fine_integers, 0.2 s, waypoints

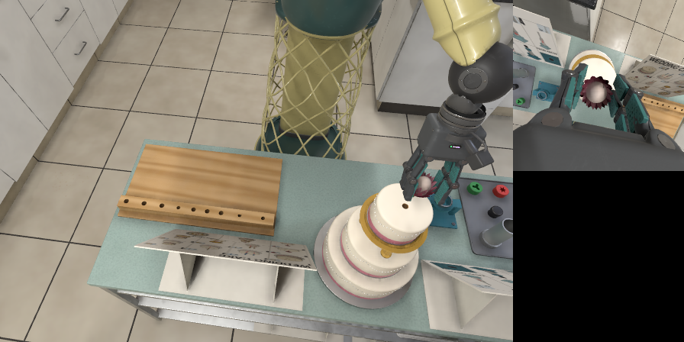R 821 210 443, 29 1 -96, 5 -100 1, 47. Camera 1182 -49 991, -53 -10 -84, -18 98 -1
82147,20986,44324,31052,746,4672,4654

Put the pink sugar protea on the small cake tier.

82302,21231,42330,31124,761,4753,4193
